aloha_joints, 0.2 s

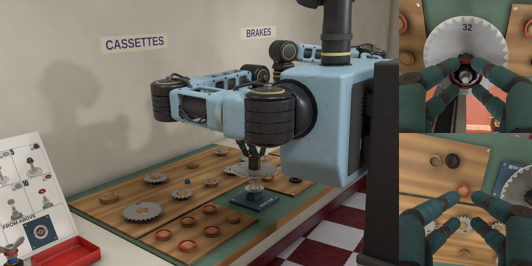R joints 109 75 -91 137 105 -98 -37, 340 -240 210, 0 0 -100, -18 98 0, 12, tips 18 -14 131, 19 14 131, -19 14 131, -19 -14 131. L joints 91 2 -87 101 -89 93 10, 342 -89 153, 0 0 -100, 3 -100 0, 12, tips 20 14 131, 19 -14 131, -19 -15 131, -19 16 131. Torso joints 723. Base. Camera -318 859 530, 65 -71 -27, -74 -67 -4
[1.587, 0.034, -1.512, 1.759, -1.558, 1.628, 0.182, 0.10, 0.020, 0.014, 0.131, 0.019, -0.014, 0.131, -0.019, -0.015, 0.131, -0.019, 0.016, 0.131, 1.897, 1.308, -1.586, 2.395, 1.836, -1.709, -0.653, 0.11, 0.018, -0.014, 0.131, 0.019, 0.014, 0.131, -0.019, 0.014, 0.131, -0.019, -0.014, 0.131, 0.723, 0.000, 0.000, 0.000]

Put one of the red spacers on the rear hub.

[1.584, 0.034, -1.515, 1.763, -1.561, 1.625, 0.186, 0.00, 0.019, 0.005, 0.127, 0.019, 0.000, 0.125, -0.019, -0.002, 0.125, -0.019, 0.002, 0.125, 1.896, 1.308, -1.586, 2.395, 1.836, -1.709, -0.653, 0.11, 0.018, -0.014, 0.131, 0.019, 0.013, 0.131, -0.019, 0.014, 0.131, -0.019, -0.014, 0.131, 0.723, 0.000, 0.000, 0.000]
